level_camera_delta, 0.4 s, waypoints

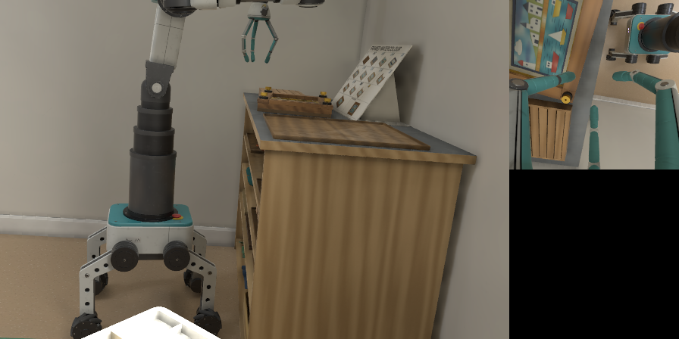R 8 44 1947, 1 100 0, -96 1 28, 70, tips 0 -42 199, 35 21 200, -36 21 200. Base. Camera 1016, 2 23 97, 100 -8 0

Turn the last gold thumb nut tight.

R460475432499499501501t500500500i500500500m500500500 B500500500
